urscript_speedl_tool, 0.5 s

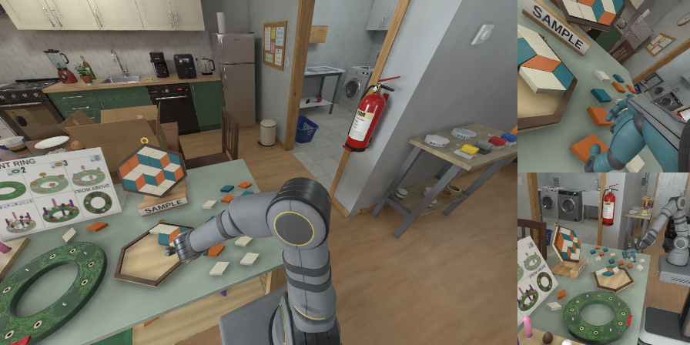R -180 601 330, -1 100 0, 7 0 100, 28, tips 13 11 91, 13 67 92, 5 37 62. Base. Camera 1449, 0 63 78, 100 0 0

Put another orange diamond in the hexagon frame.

speedl(in_tool([-0.019, -0.002, 0.037, 0.00, -0.01, -0.02]), a=5)
rq_move(166)
set_thumb([0.000, 0.000, 0.000])
set_index([0.000, 0.000, 0.000])
set_middle([0.000, 0.000, 0.000])
set_base([0.000, 0.000, 0.000])
